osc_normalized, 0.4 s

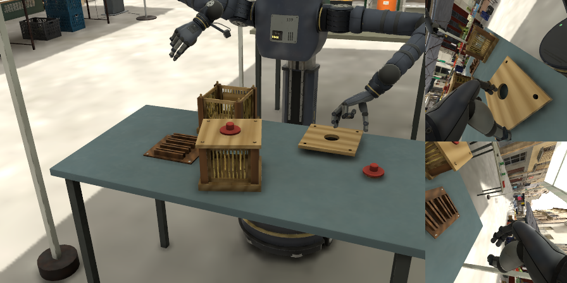R 559 -258 323, 17 -61 -77, 98 14 10, 24, tips 15 27 125, 24 67 126, 7 66 125, -10 40 66, -21 39 60. L 418 383 86, 34 3 -94, -10 100 0, 89, tips 15 6 124, 24 -99 125, 7 -99 125, -10 -40 66, -21 -39 60. Base. Camera 1951 721 783, -77 -46 -44, -50 87 -5

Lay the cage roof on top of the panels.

[-0.024, -0.056, -0.013, 0.011, 0.016, 0.028, 0.49, 0.000, 0.000, 0.000, 0.000, 0.000, 0.000, 0.000, 0.000, 0.000, 0.000, 0.000, 0.000, 0.000, 0.000, 0.000, 0.000, -0.062, 0.004, -0.004, 0.016, 0.022, -0.85, 0.000, 0.000, 0.000, 0.000, 0.000, 0.000, 0.000, 0.000, 0.000, 0.000, 0.000, 0.000, 0.000, 0.000, 0.000, 0.000, 0.000, 0.000]
